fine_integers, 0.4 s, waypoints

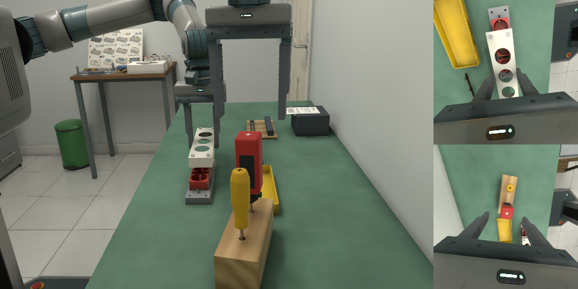R 716 -240 268, 0 0 -100, -98 21 0, 94. L 600 73 86, 0 0 -100, -100 0 0, 57. Base. Camera 697 -825 443, -6 93 -37, 100 5 -4
71558,-23968,26830,-19691,24469,-41,9443,59983,7337,8621,-22247,22165,85,5742,0,0,0

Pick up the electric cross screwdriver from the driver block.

71563,-23985,26822,-19689,24467,-32,9443,59615,4484,8641,-22255,22185,-4,4746,16,-6,-4
